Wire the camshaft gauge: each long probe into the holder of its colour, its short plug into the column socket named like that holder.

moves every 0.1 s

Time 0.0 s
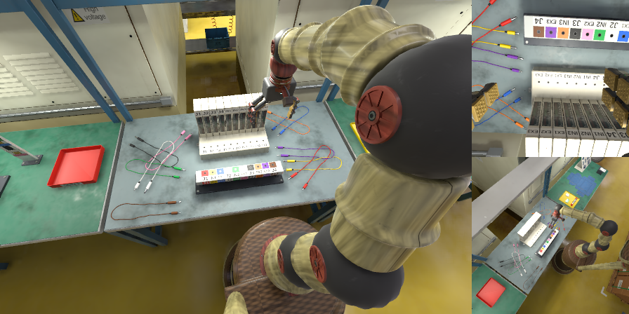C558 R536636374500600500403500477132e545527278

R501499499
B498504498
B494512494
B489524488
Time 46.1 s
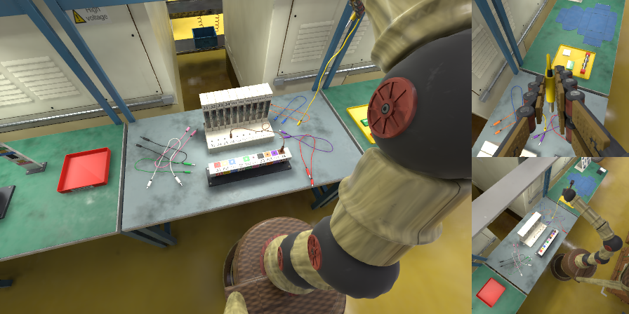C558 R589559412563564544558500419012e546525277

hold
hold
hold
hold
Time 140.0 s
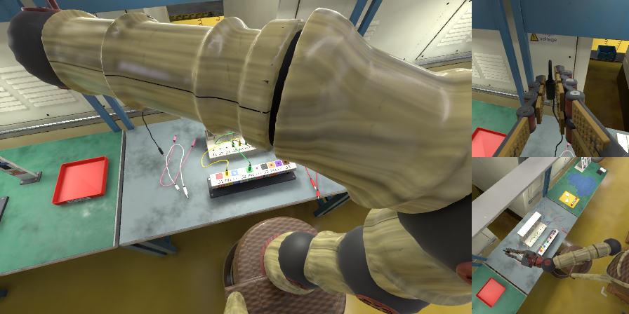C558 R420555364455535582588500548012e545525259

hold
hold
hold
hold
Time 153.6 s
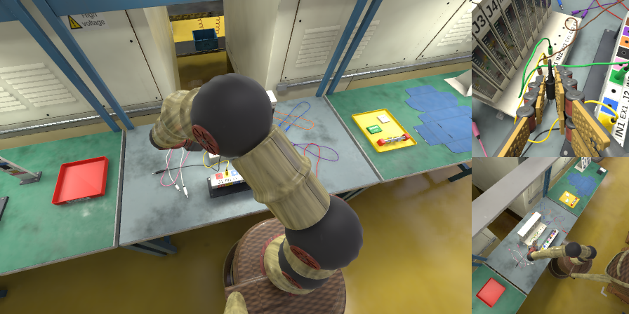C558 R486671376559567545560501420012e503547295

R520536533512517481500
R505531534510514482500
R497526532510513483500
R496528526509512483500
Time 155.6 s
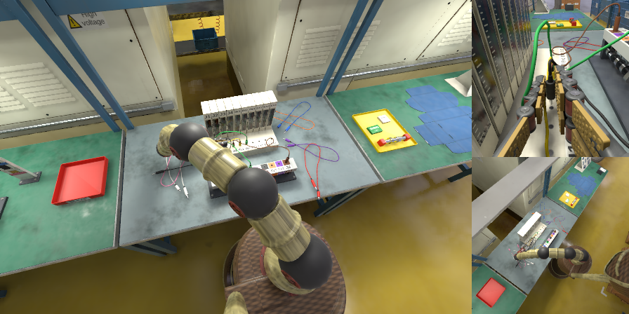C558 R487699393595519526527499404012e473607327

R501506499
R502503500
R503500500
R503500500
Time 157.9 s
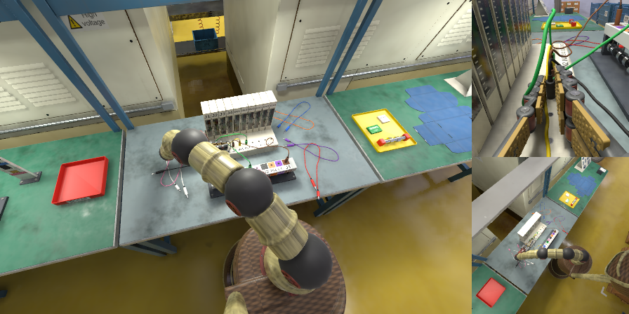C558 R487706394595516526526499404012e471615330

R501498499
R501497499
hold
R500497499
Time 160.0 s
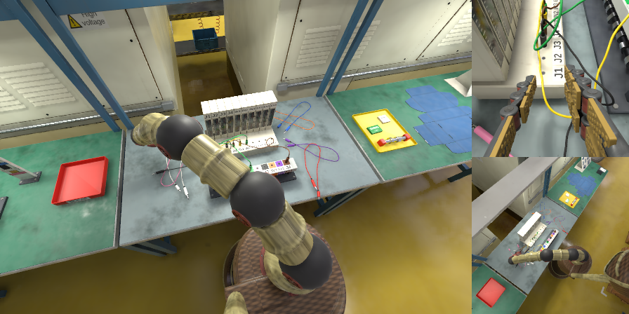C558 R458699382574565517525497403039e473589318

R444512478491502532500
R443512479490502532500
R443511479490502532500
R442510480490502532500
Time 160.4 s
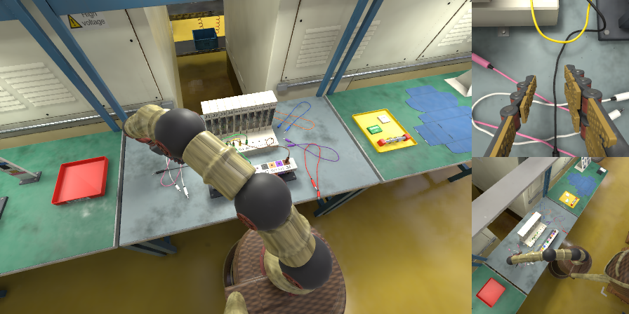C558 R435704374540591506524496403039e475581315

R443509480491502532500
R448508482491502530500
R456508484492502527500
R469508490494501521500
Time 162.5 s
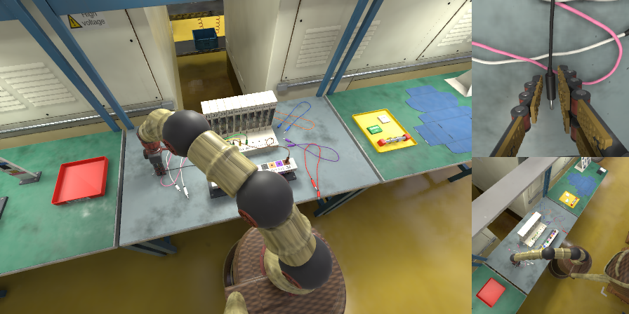C558 R407722365489599490528493404021e477587319

hold
R501504499500500500486
hold
hold
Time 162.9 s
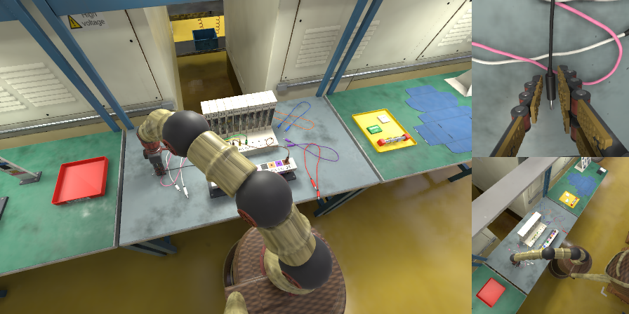C558 R406722365489599489528493404021e476588320

hold
hold
hold
hold
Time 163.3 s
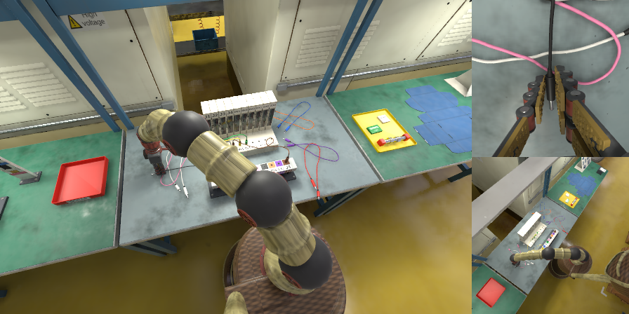C558 R406723365489599489528493404013e476588320

hold
hold
hold
R502500499
R502495499
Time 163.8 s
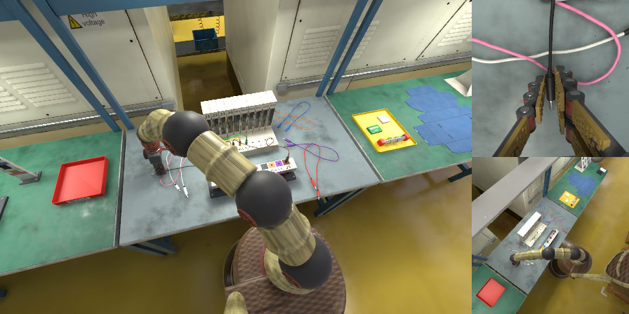C558 R406722365489599489528493404012e476587320

R502486499
R502475499500501500500
R504463499500509498500
R509457499501519496500
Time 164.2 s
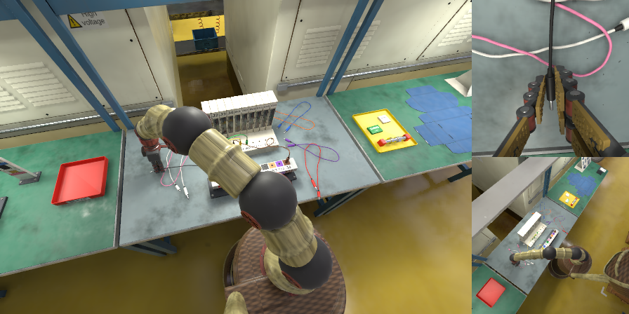C558 R407717365488599490527493404012e479581317

R518451499501527494500
R528446499500531492500
R538444499498532491500
R544446499497532490500
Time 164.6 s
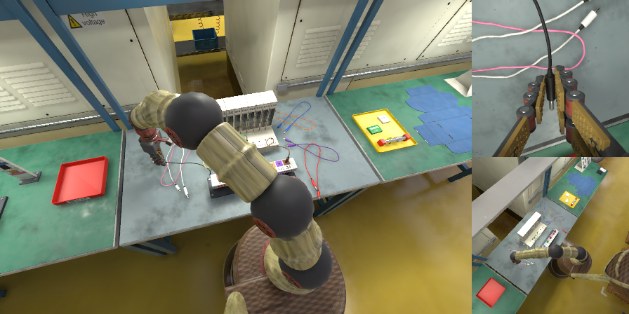C558 R417694365495600494483493402012e487566311

R549449499496530490500
R551452498495529490500
R554455497494528491500
R555456497493527491500
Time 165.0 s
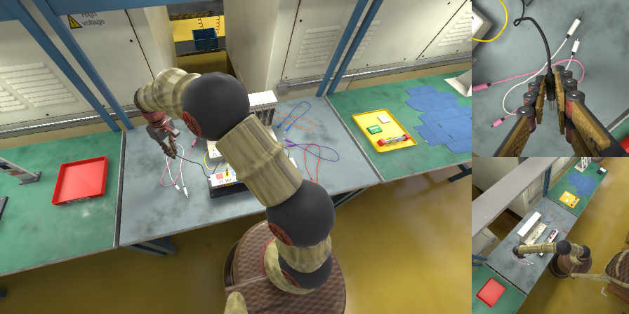C558 R437676364503599489445492417012e499554307

R556457497492525492500
R557459496492525493500
R559461495491525493500
R559461495491524494500
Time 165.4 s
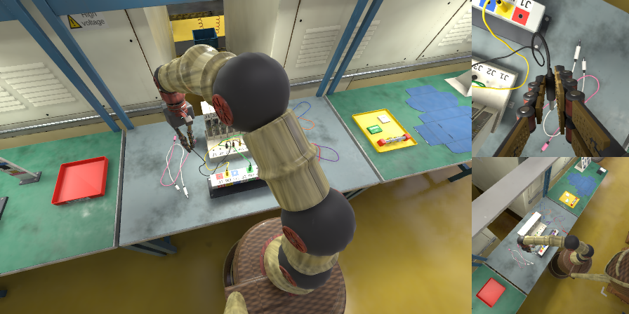C558 R459660363506597477419491442012e512545304

R559462495490524494500
R560464494489524495500
R561466494489525496500
R562467494489525497500
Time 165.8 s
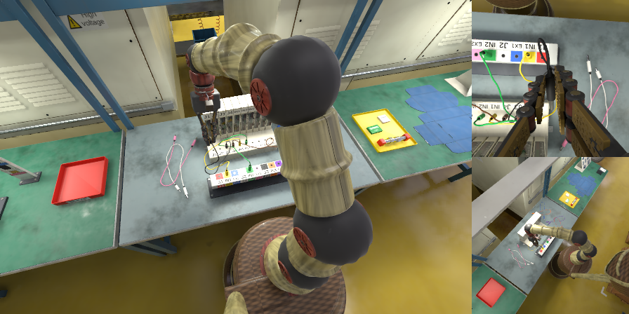C558 R482646361501593462404490474012e525538301

R562468493488525498500
R563470493487526499500
R564473493486527500500
R564476493485529501500
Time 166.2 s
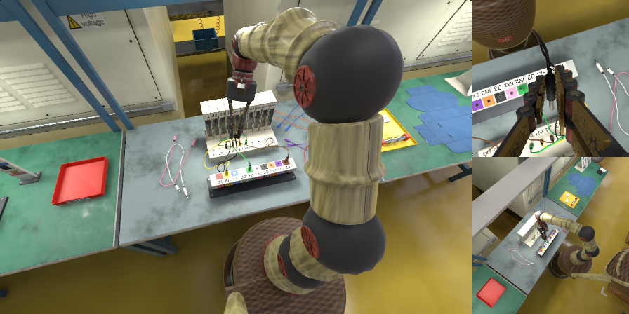C558 R506634358485585450401490512012e538535298

R562481492485530502500
R559487492485531504500
R553495492486531506500
R546504493486532507500
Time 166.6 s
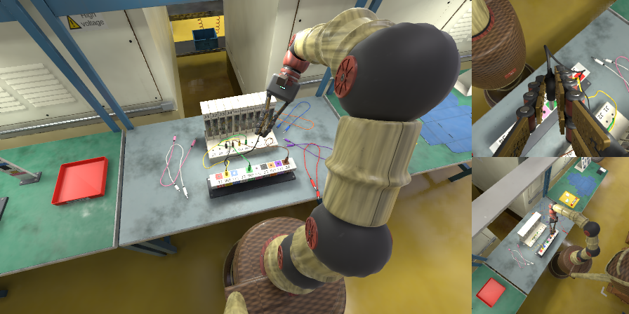C558 R528629356457573446417491554012e550534298

R537515495487532508500
R528524497488531509500
R519533498490531511500
R512541499491531512500
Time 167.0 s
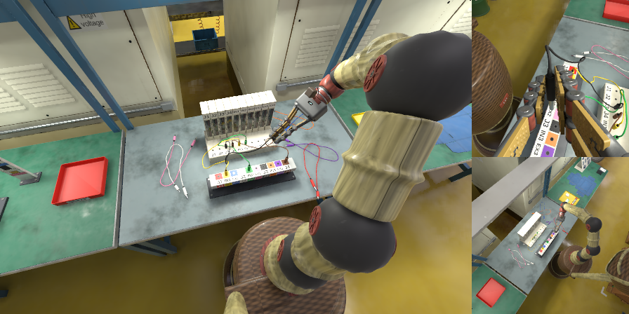C558 R540636355431558458445494583012e562538301

R505549499492532513500
R500554501494532513500
R496558501496532513500
R494558502498531513500
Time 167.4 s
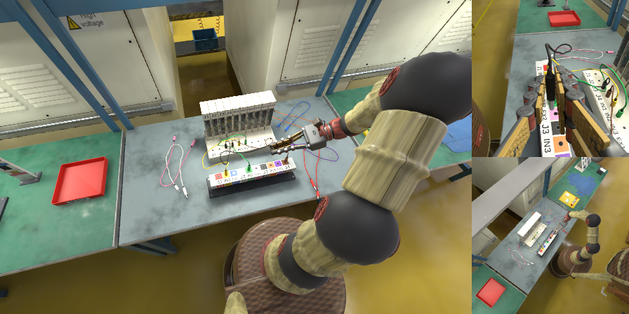C558 R541660356407537494493498600012e575549308

R494555501500529513500
R495548501501527512500
R496536501502521509500
R497524500502514505500
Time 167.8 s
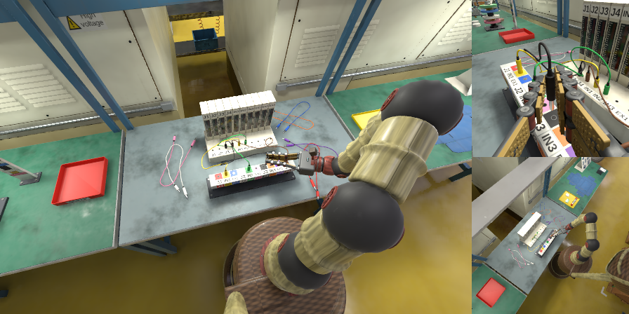C558 R540679357406520529529500596012e588565314

R498512499501507502500
hold
hold
hold
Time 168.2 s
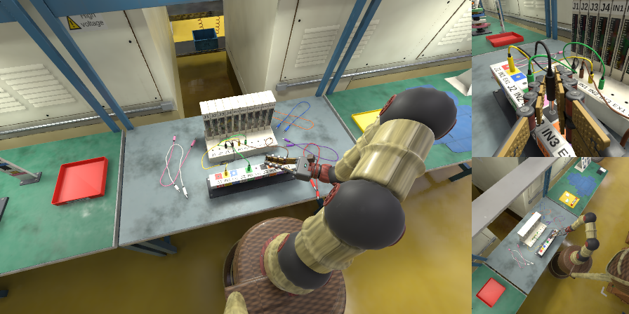C558 R540683357408518535535500594012e590568315

hold
hold
R497499499
hold
hold
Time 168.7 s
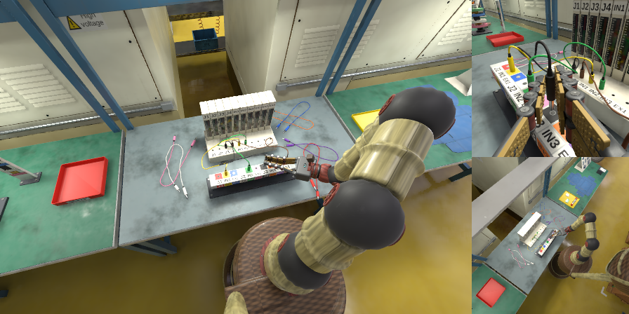C558 R539683357408518535535500594012e590569315

hold
R500501499
R501503500
R500504500
R498503500
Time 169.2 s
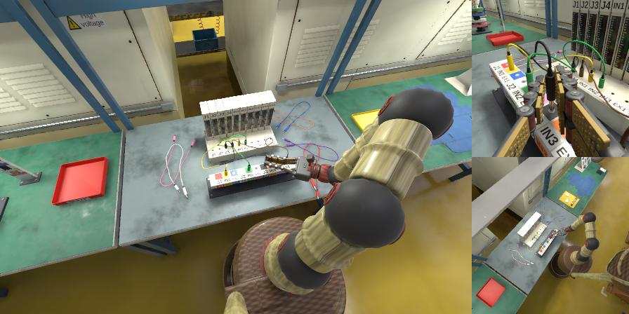C558 R539684357408518535535500594012e591570316

R497502499
R497501499
R498502499
R499504499
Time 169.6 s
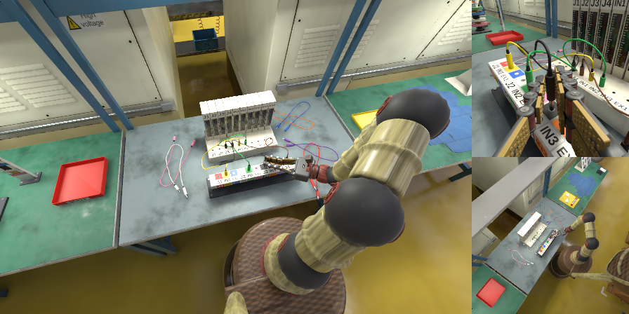C558 R539686358408518535535500594012e591571317

R499504499
hold
hold
hold
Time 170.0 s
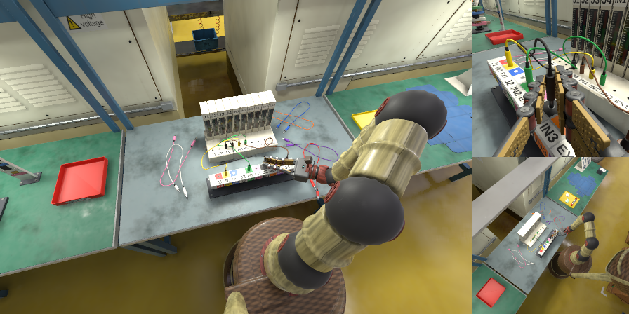C558 R539687358408518535535500594012e591572318

R499499499
R499501499
R500504499
R500507499
R499509499
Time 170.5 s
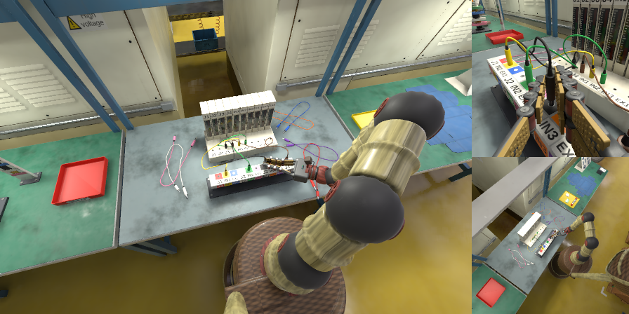C558 R539689358408517535535500594012e592574319

R499510499
R499511499
R499512499
R499509499
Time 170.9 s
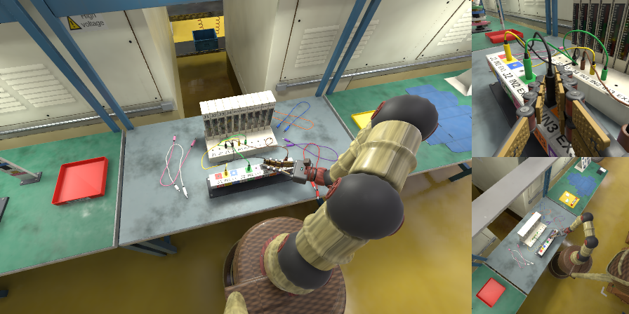C558 R539692358408516535535500594012e593578321

hold
hold
hold
R499502499
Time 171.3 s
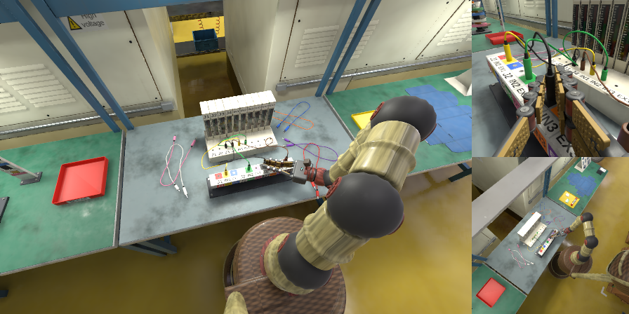C558 R539692359407515535535500594012e594579322

R499498499
R499497499
hold
hold
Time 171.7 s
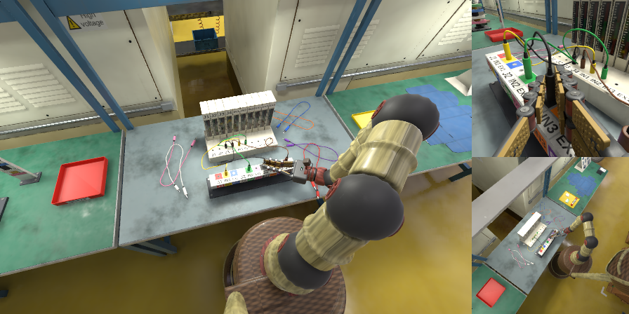C558 R539692358408518535535500594012e593577320

hold
R500498499501500500511
hold
hold
R501497499
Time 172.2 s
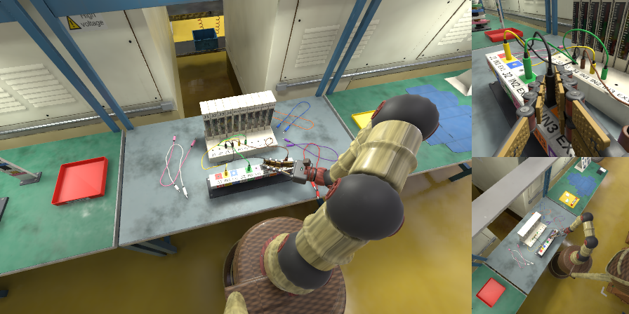C558 R538692358408517535535500594012e593577320

R506493497
R511488494
R513477493
R512469493500499499516
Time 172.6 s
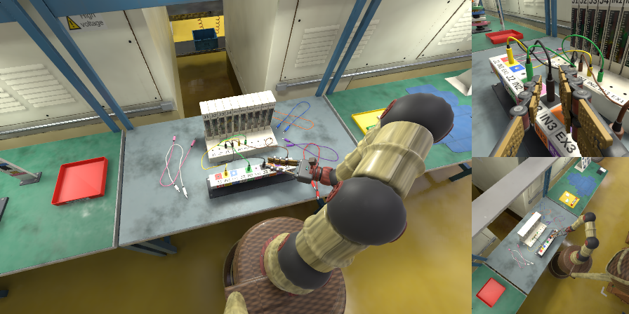C558 R543686356408518535535500594024e594573316

R509466493499492496500
R505469493498483492500
R501471492498475488500
R498473489500470486500
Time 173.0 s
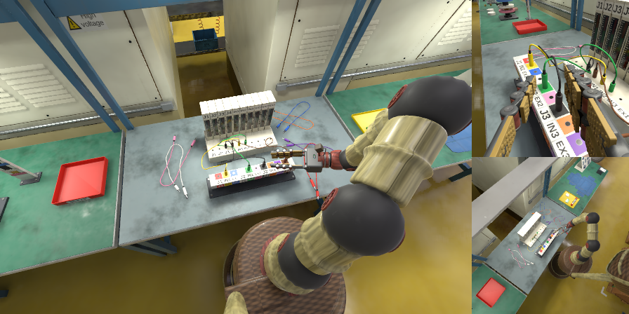C558 R545674353405530511512499599039e587559311

R494476486502468486500
R489479485504467486500
R484484484505467487500
R482487485506467488500
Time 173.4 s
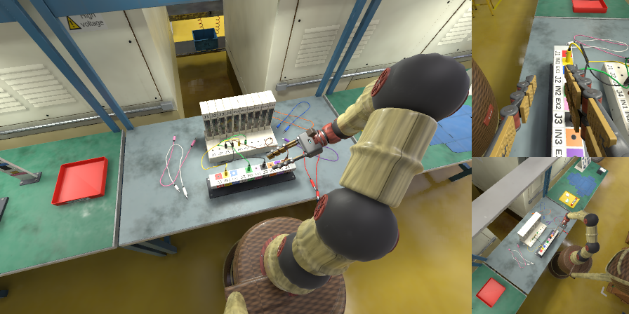C558 R541667348414546477472495596039e573549310

R479492484507467490500
R477494486509467491500
R474497486509467493500
R472499486510467494500
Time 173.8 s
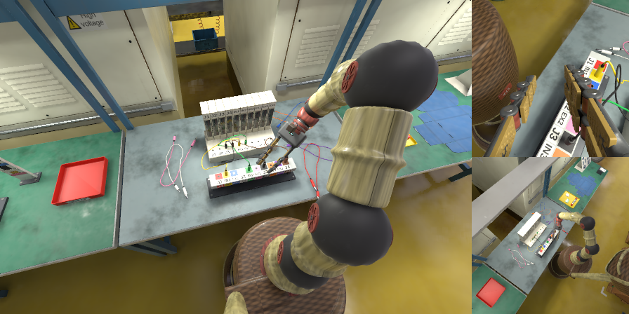C558 R531665342443562446427492568039e559545310

R470501487510467495500
R469502488511467496500
R468504489511468498500
R468505490511468499500
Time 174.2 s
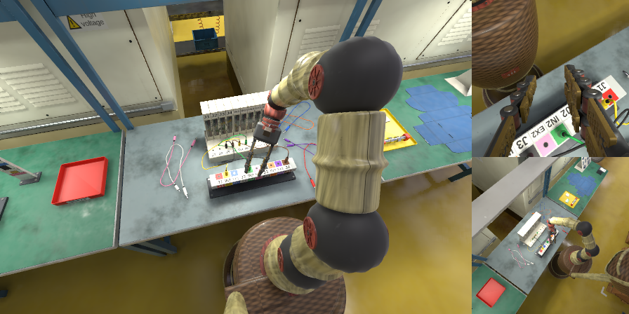C558 R521666338471572437406489532039e544542307

R467507492510468500500
R467508493510467501500
R466509495510467503500
R466509495510467504500
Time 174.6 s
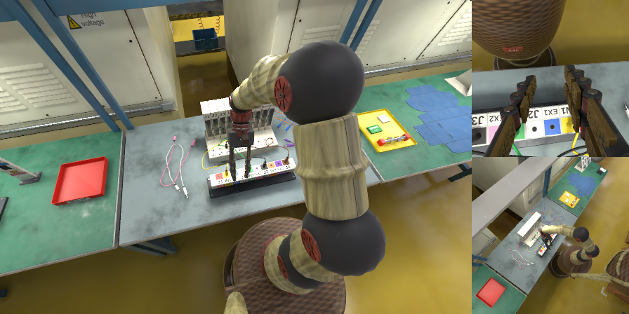C558 R505671335502582442403487478039e532542304

R466509496509468504500
R466510497509468505500
R466511499508467506500
R467512499507467507500
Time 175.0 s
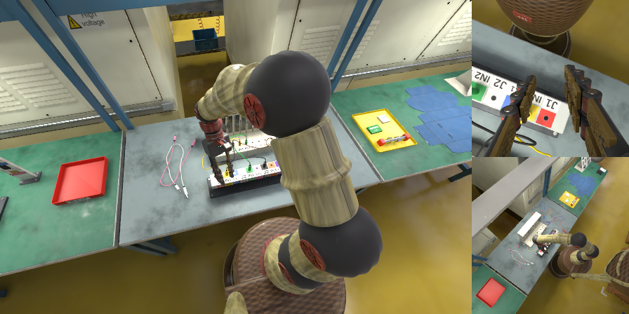C558 R493675334519588456421487440039e521542300

R467512500506467507500
R467512501506467508500
R467512501505467508500
R468512501504467509500
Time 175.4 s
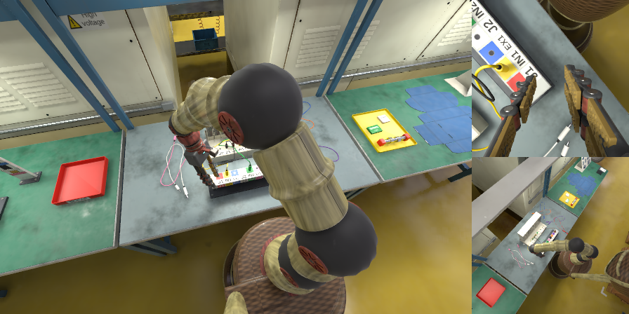C558 R479680335527593474458487410039e512544296

R468512502503467509500
R469512504503467509500
R470513504502467509500
R472513504501467509500
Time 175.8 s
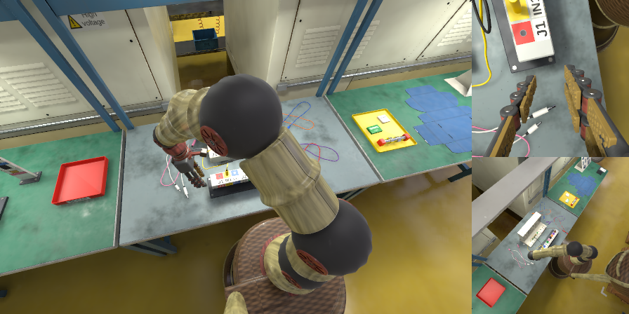C558 R465687337524597491511488401039e506546294

R473513504499467509500
R474513504499466509500
R475513504498466508500
R476514503497466508500
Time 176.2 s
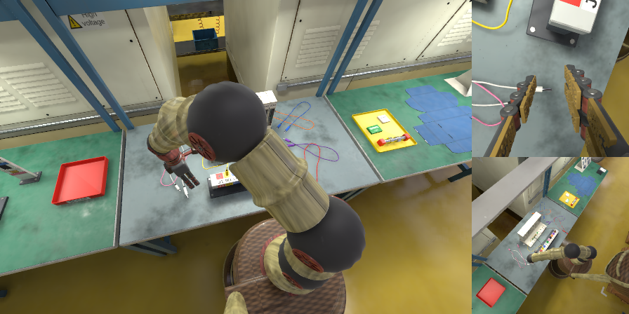C558 R454693338515599498557489418039e502549294

R478514504496467507500
R480513504496467507500
R482513504495466506500
R484513503495466505500
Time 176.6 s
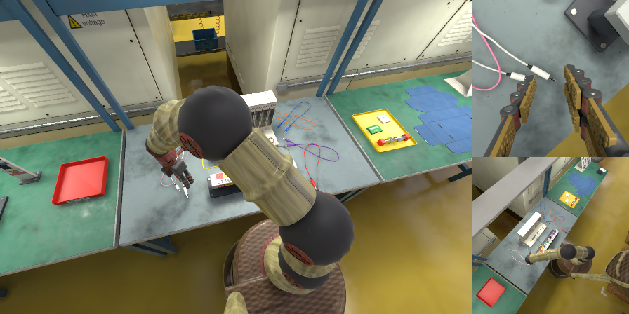C558 R445699340508600496588491454039e497553297

R485514503495466504500
R487515502494466503500
R490515502494466502500
R493515501495466501500
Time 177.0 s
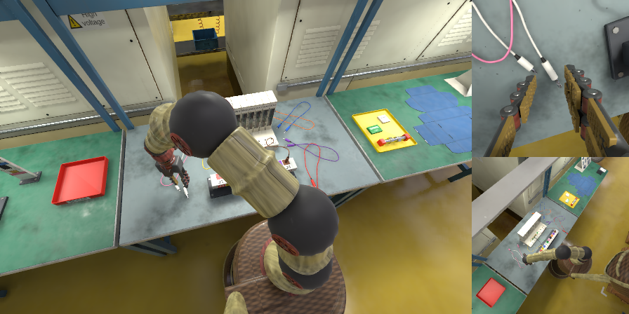C558 R440706341508599492600492500039e492559302

R496513500496468500500
R498512499496472500500
R500509499497478500500
R501506500498485500500
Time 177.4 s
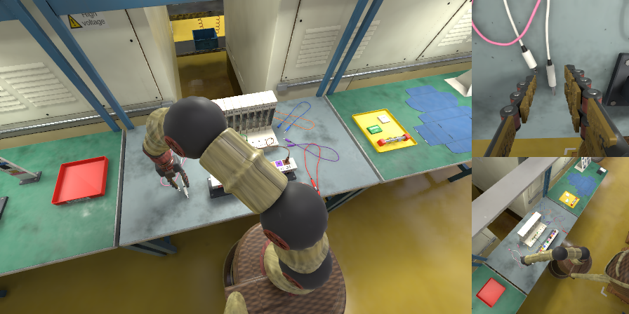C558 R439711341512599490593493536039e487564305

R502501499499492500500
R502499499
hold
hold
hold
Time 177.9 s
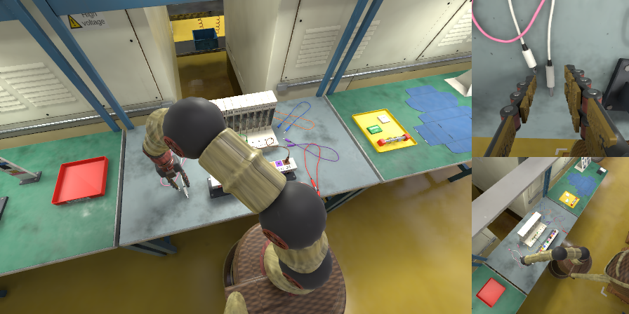C558 R439711341512599490591493540039e487565305

hold
R502498499
R503498499
hold
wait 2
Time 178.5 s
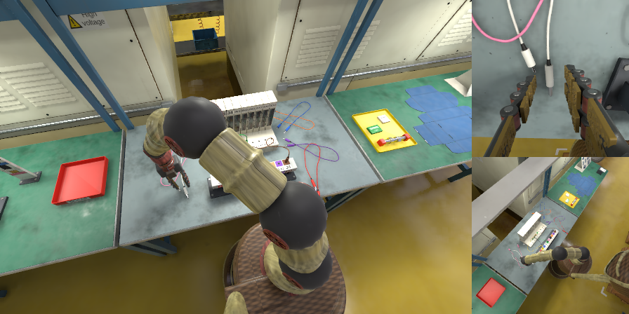C558 R439711341512599490591493540039e487565305

R501507499500500500482
R501515498
R502520497
R502517498
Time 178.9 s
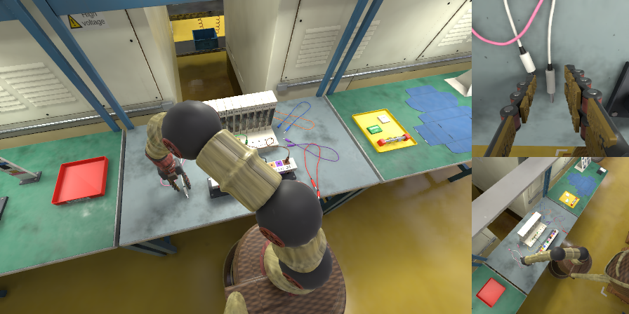C558 R440718341512599490591493540039e485568306

R503514498
R503510498
R502506499
R501504499
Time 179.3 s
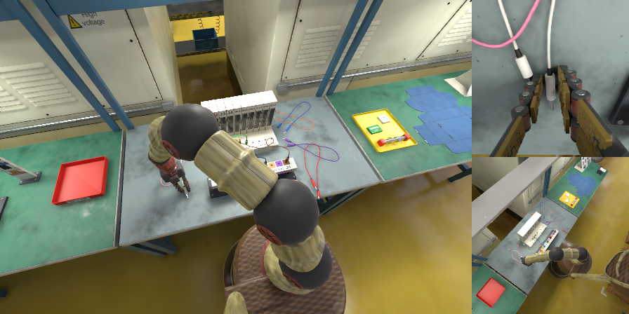C558 R440722340512599490591493540021e484571307

hold
R501500499
R502500499501500500486
hold
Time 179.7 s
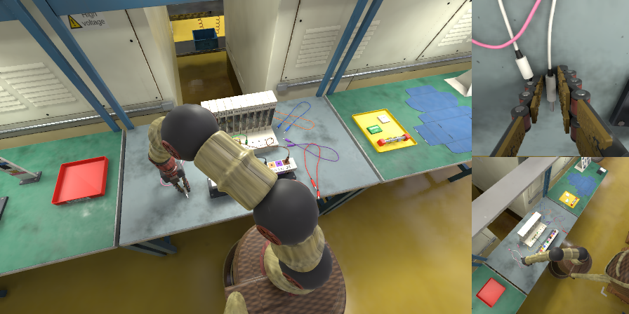C558 R440723341512599491591493540021e483571308

hold
hold
hold
hold
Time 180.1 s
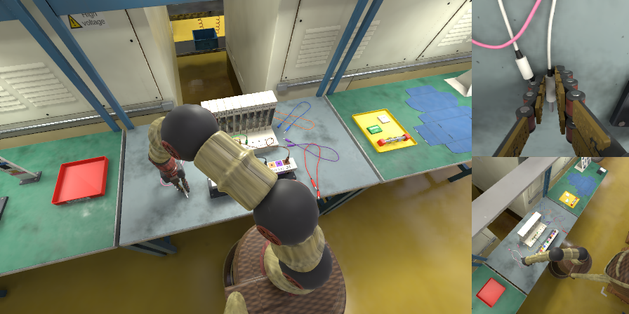C558 R440723341512599491591493540013e483571308

hold
hold
hold
hold
R501495499
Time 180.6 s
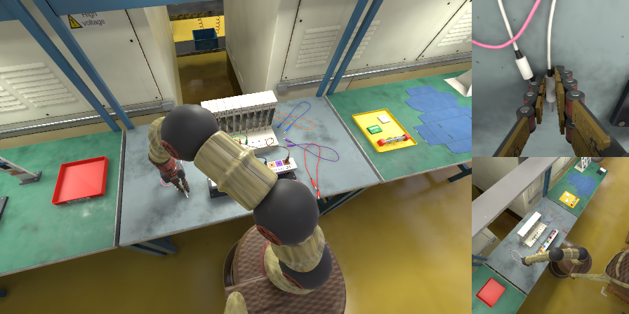C558 R440723340512599491591493540012e483571307

R501491499
R501481500
R501473499
R500462500
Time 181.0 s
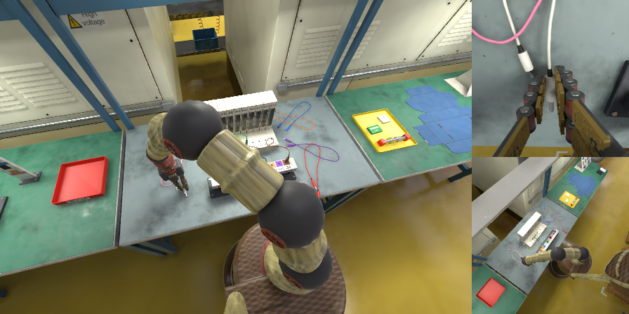C558 R440715340512599491591493540012e486567305

R500455499
R500444500
R500438499499501501500
R500433499
